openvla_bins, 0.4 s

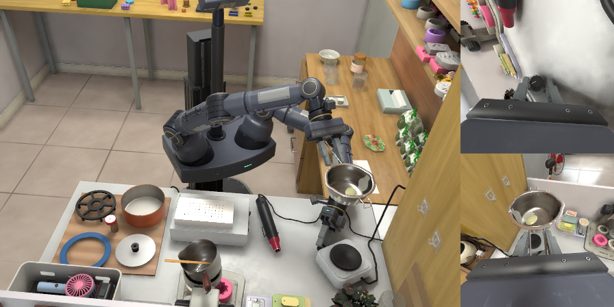R 304 20 1205, 24 95 -21, -95 18 -26, 33. L 312 311 1402, -42 86 -28, 49 48 73, 35. Base. Camera 1165, 3 -76 -65

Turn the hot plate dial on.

128 128 128 128 128 128 47 128 128 128 127 129 127 51 128 128 128
